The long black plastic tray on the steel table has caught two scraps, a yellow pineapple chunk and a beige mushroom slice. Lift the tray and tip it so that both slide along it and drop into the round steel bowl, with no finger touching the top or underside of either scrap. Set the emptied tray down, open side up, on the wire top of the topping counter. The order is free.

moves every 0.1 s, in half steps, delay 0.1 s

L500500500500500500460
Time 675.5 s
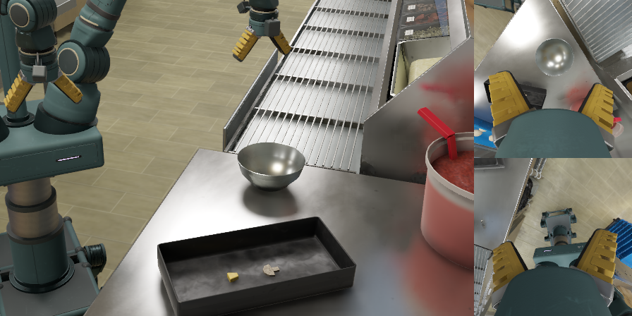C529 R409635537500600500410500457087e334569572 L521636619500600500590500543087e445571653

L498504492500502500460
L496510480500506500460
L493520456498514498500
L491532433495520497500
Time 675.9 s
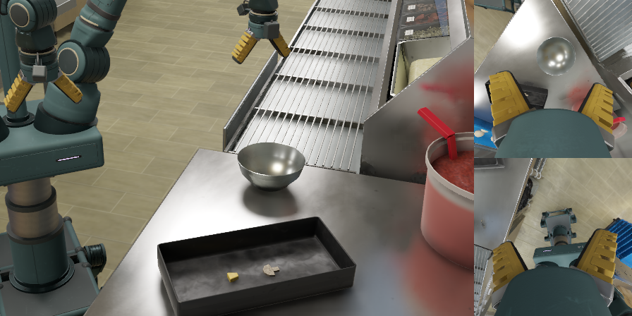C529 R409635537500600500410500457087e334569572 L520638615500600499592500539072e446572651

L487542415495526497471
L485548407495528497500
L485548407493530497500
L486548409493532495500
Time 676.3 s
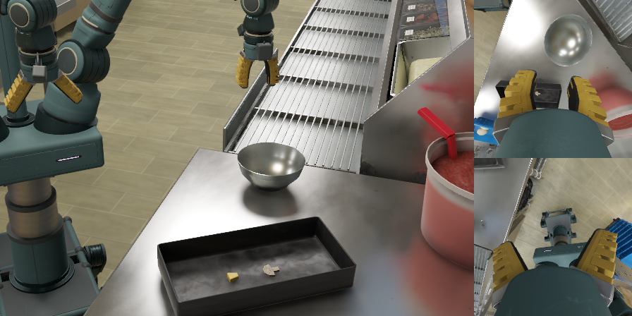C529 R409635537500600500410500457087e334569572 L517647597502600496598499520044e450574645

L486548409493532495500
L487548413493532495500
L487550413493534495500
L487548417493534495500
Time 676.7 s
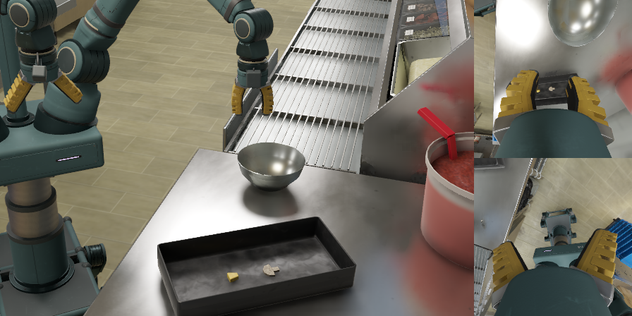C529 R409635537500600500410500457087e334569572 L515657578503599491600496496044e456578637

L488548421493534495500
L489548423493536495500
L489550425493536495500
L490548429493536495500
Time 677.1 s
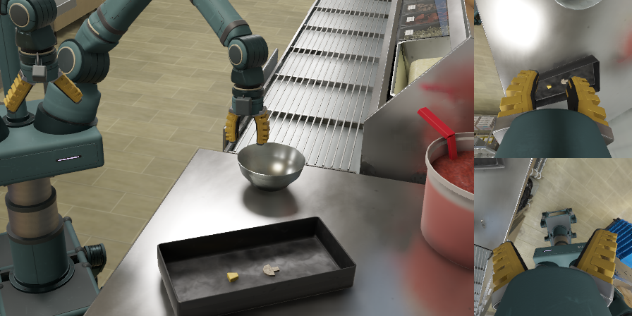C529 R409635537500600500410500457087e334569572 L512669560503599485595492469044e461584629

L489546435493536495500
L490544441493536495500
L491546445493536495500
L492544451493536495500
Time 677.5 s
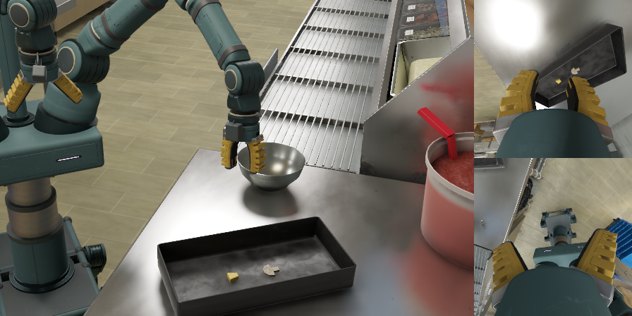C529 R409635537500600500410500457087e334569572 L510677550502598480585488449044e466591621

L493544453493538495500
L494542458493536495500
L493542463493536495500
L494540469493536495500
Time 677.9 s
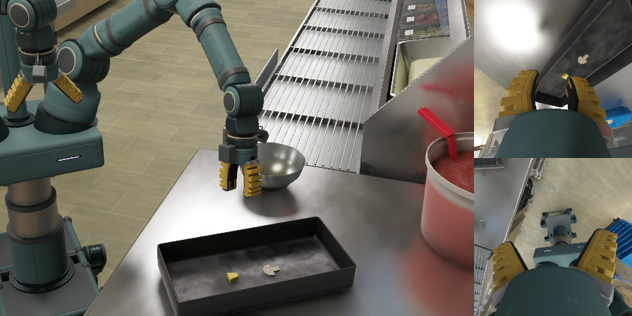C529 R409635537500600500410500457087e334569572 L509686540499597475568483429044e471599616

L497538474493536495500
L498536478491536496500
L497534484493534497500
L498530488495530497500
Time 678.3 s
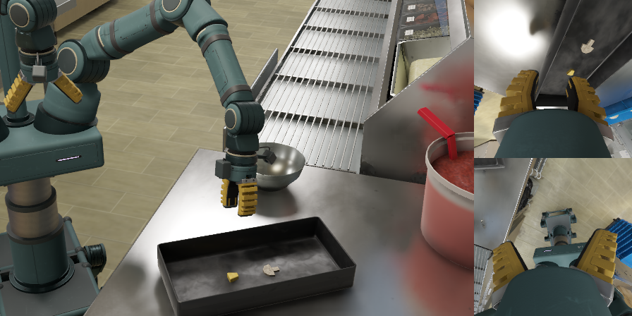C529 R409635537500600500410500457087e334569572 L508693536494596471547477415044e475606615

L499522494495524497500
L497516496495516497500
L500508500498508498500
hold
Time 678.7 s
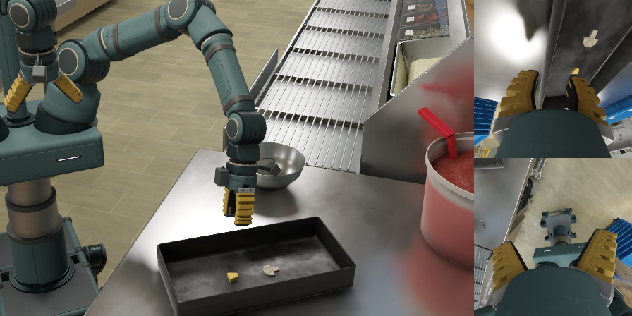C529 R409635537500600500410500457087e334569572 L508697535493595470535474410044e477609615

hold
L500502498
L500512498
L500526498
L497542496
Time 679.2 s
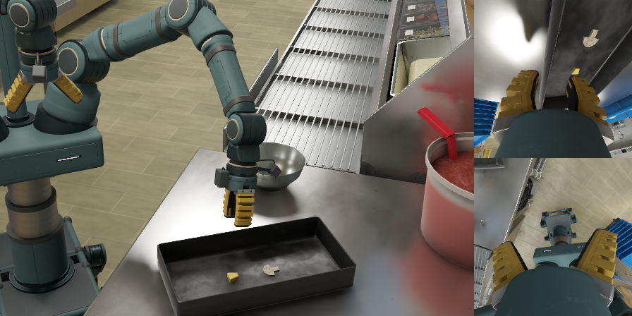C529 R409635537500600500410500457087e334569572 L508699535492595470535474410044e478611614

L499552494
L499552494
L499546494
L499534496
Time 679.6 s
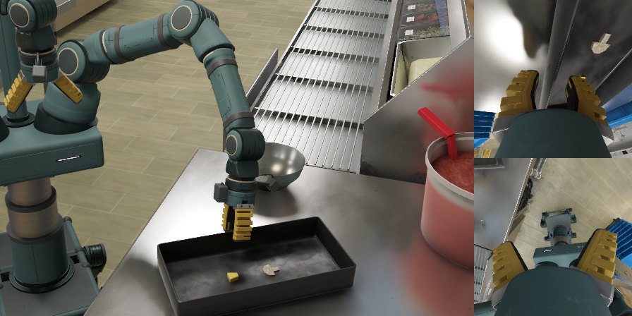C529 R409635537500600500410500457087e334569572 L507709533492595470535474410044e480617611

L500520498
L500510500
hold
hold
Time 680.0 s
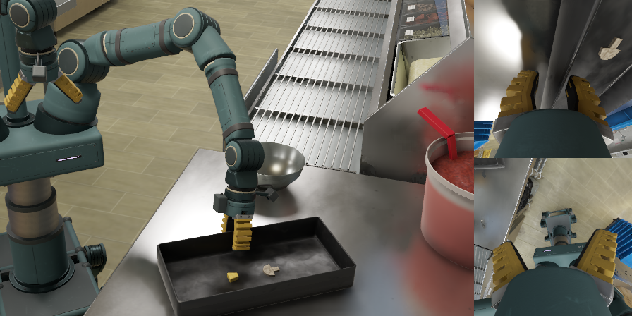C529 R409635537500600500410500457087e334569572 L507713533492595470535474410044e480619610

hold
L498500500500500500460
L498500500500500500460
L500500500500500500460
L502500498500500500462
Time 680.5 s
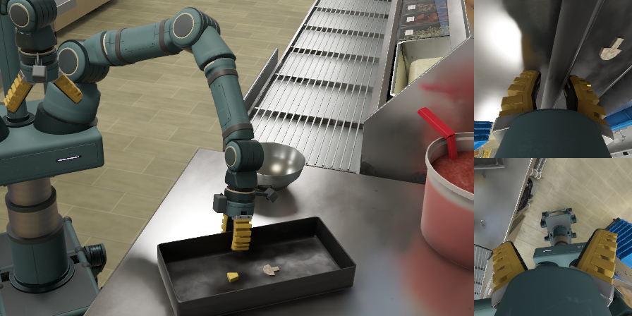C529 R409635537500600500410500457087e334569572 L507713533492595470535474410016e480618610

hold
L500498500
hold
hold
